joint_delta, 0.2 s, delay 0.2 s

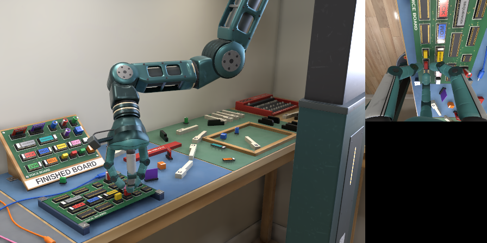R joints -59 16 73 41 -85 94, 221 377 54, -2 1 -100, 79 -61 -2, 18, tips 0 -17 152, 15 9 153, -15 9 152. Torso joints 811. Base. Camera -404 1022 469, 57 -77 -28, -80 -60 2

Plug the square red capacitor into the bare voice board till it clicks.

R495497515490495511501i500500500m500500500 B500500500
